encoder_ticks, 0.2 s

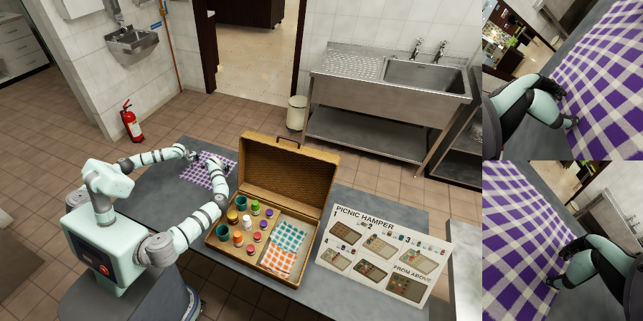R joints 90 35 -70 61 73 -71 73, 727 -104 812, 0 0 -100, 100 0 0, 44, tips 12 11 105, 18 67 105, 3 68 105. L joints 86 34 -62 61 69 -73 70, 729 113 812, 1 0 -100, -100 0 -1, 43, tips 13 -11 104, 18 -67 105, 4 -67 105. Torso joints 149. Base. Camera -125 -732 1944, 62 36 -70, 47 -88 -5
3072,2442,1253,2738,2876,1244,2874,44,12,11,105,18,67,105,3,68,105,3029,2438,1339,2739,2837,1214,2846,43,13,-11,104,18,-67,105,4,-67,105,149,0,0,2048

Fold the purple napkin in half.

3071,2439,1252,2732,2876,1248,2870,33,12,17,105,18,62,105,3,63,105,3023,2442,1338,2750,2823,1223,2854,33,13,-17,104,18,-62,105,4,-62,105,149,0,0,2048
